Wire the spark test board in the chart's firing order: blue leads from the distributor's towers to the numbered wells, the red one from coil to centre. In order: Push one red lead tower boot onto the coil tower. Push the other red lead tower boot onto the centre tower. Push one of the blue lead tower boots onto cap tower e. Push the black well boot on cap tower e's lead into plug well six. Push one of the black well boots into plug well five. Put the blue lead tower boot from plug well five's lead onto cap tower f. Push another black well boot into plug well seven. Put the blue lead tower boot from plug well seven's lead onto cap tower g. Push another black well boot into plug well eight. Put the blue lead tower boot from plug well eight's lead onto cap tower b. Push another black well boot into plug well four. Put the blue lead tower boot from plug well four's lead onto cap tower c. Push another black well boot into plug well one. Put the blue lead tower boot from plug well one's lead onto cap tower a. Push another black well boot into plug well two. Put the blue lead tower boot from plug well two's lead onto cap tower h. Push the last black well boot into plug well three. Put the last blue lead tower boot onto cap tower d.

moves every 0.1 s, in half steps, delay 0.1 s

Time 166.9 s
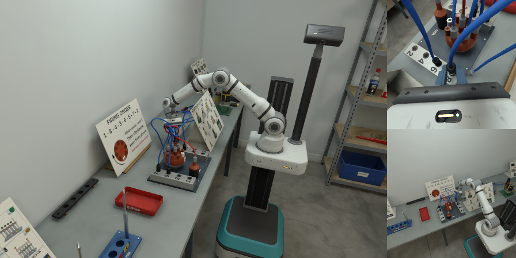C527 R486705611524574437406501466020e545609628

R500512500
R500514500
R500510500
R501506498499500502500
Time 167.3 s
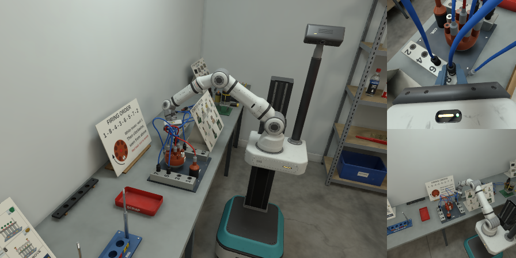C527 R486708611524574437406501466020e544610628

hold
hold
R498508499
R500516500
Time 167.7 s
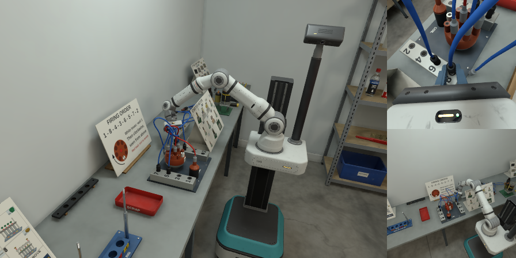C527 R486708611524574437406500466020e544610628

R500522500
R500524500
R500528497
R501530496
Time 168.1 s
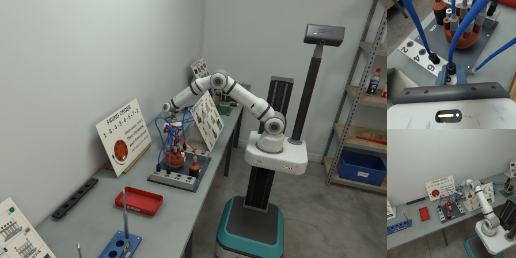C527 R486711611524573436406500466020e543613628

R501536496
R502532494
R502526494
R502524494
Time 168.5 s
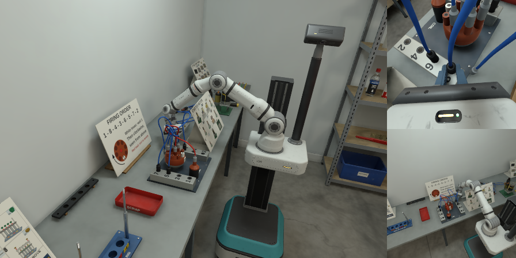C527 R486714611523573436406500465020e542614629

R501512496
R500502497
R498500499
hold
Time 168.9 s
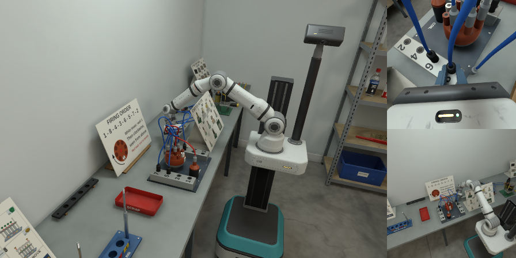C527 R486714611523573436406500466020e543614629

hold
R500500500500500500510
R500500500500500500509
R500498503
R498492506
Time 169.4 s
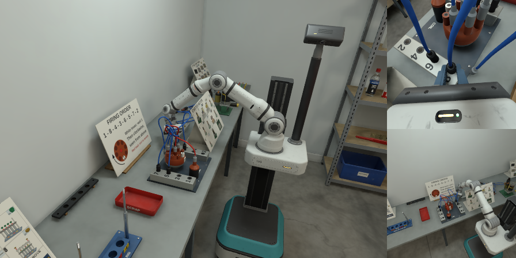C527 R486714611524573436406500465030e543614629

R495482516
R489472524502504501500
R475466529502516504500
R460462530502532507500
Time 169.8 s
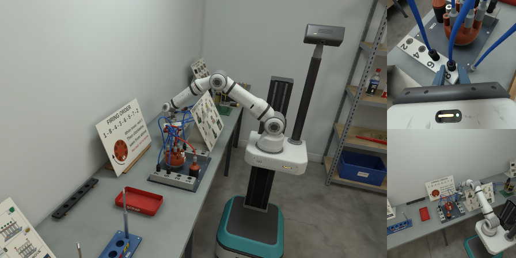C527 R485710615522574436405500467029e544612630

R447464533502548507503
R442464536501560508500
R442466539501564508500
R443466545501566508500
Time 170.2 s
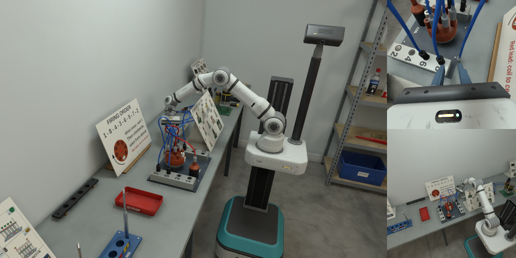C527 R474703622495575434400495502032e550605634

R445466549500566507500
R447466553498566506500
R450466555498564506500
R452468559496564505500
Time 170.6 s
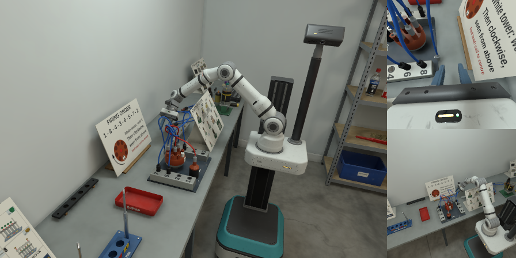C527 R463696632463574444412491546032e556599635

R457470563496564505500
R461472564496566505500
R469474564496566505500
R472476567496564505500
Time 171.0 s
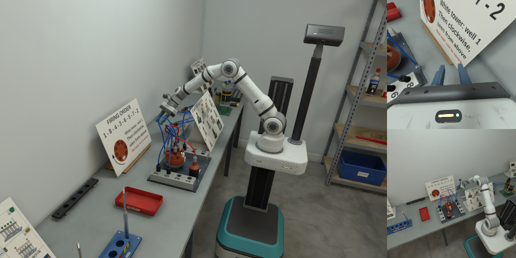C527 R455690644439571465442490581032e560594634

R477480566495564504500
R481482564495566504500
R490484560496566505500
R495486556496564505500
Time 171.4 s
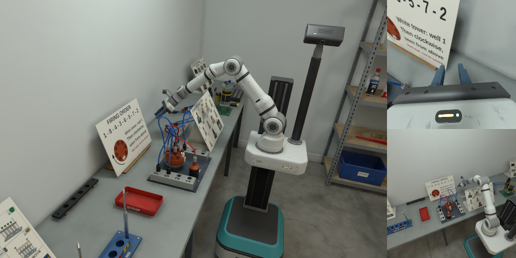C527 R450686658427568493484492598032e563591632

R501490551496560502500
R505490546498556503500
R511496536497546500500
R512498524499534502500
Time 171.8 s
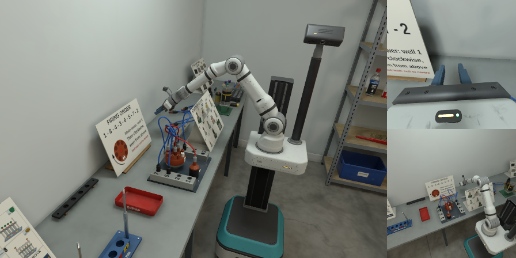C527 R451684668429567522525495597032e563590629

R509498517499526502500
R507498513500522503500
R510500513500522500500
R512500514500522500500
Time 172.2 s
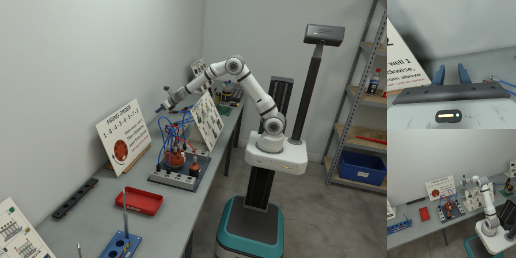C527 R453684671433566534542496591032e563590627

R515500517499526502500
R527500523499542502500
R543502530497560500500
R555502530497570500500
